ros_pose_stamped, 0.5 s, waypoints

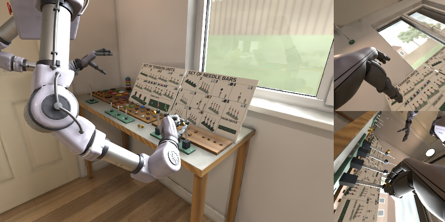R 360 -341 125, 98 17 0, -16 93 33, 8, tips 15 36 124, 21 59 125, 5 58 125, -12 42 56, -28 39 51. L 289 257 298, 92 -14 -37, -34 20 -92, 96, tips 15 12 123, 26 -105 124, 5 -106 125, -16 -106 122, -40 -102 103. Base. Camera -75 -851 434, 54 76 -35, 82 -57 1
right_pose: {position: {x: 0.3595, y: -0.3414, z: 0.1251}, orientation: {x: 0.057, y: 0.705, z: 0.179, w: 0.684}}
right_gripper: {position: 0.0075}
right_thumb: {thumb_x: 0.0152, thumb_y: 0.0355, thumb_z: 0.1238}
right_index: {index_x: 0.0215, index_y: 0.0586, index_z: 0.1249}
right_middle: {middle_x: 0.0050, middle_y: 0.0576, middle_z: 0.1251}
right_ring: {ring_x: -0.0117, ring_y: 0.0417, ring_z: 0.0563}
right_little: {little_x: -0.0276, little_y: 0.0394, little_z: 0.0514}
left_pose: {position: {x: 0.2886, y: 0.2566, z: 0.2985}, orientation: {x: -0.490, y: 0.667, z: -0.398, w: 0.395}}
left_gripper: {position: 0.0960}
left_thumb: {thumb_x: 0.0150, thumb_y: 0.0120, thumb_z: 0.1231}
left_index: {index_x: 0.0259, index_y: -0.1055, index_z: 0.1244}
left_middle: {middle_x: 0.0050, middle_y: -0.1062, middle_z: 0.1253}
left_ring: {ring_x: -0.0161, ring_y: -0.1063, ring_z: 0.1217}
left_little: {little_x: -0.0397, little_y: -0.1020, little_z: 0.1032}
base: {forward: 0.0000, left: 0.0000, turn_left: 0.000}

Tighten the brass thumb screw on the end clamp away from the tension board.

right_pose: {position: {x: 0.3594, y: -0.3384, z: 0.1263}, orientation: {x: 0.395, y: 0.590, z: 0.486, w: 0.510}}
right_gripper: {position: 0.0000}
right_thumb: {thumb_x: 0.0162, thumb_y: 0.0435, thumb_z: 0.1218}
right_index: {index_x: 0.0215, index_y: 0.0539, index_z: 0.1231}
right_middle: {middle_x: 0.0050, middle_y: 0.0532, middle_z: 0.1235}
right_ring: {ring_x: -0.0116, ring_y: 0.0426, ring_z: 0.0554}
right_little: {little_x: -0.0273, little_y: 0.0395, little_z: 0.0512}
left_pose: {position: {x: 0.2886, y: 0.2571, z: 0.2985}, orientation: {x: -0.490, y: 0.667, z: -0.398, w: 0.394}}
left_thumb: {thumb_x: 0.0150, thumb_y: 0.0119, thumb_z: 0.1231}
left_index: {index_x: 0.0259, index_y: -0.1054, index_z: 0.1244}
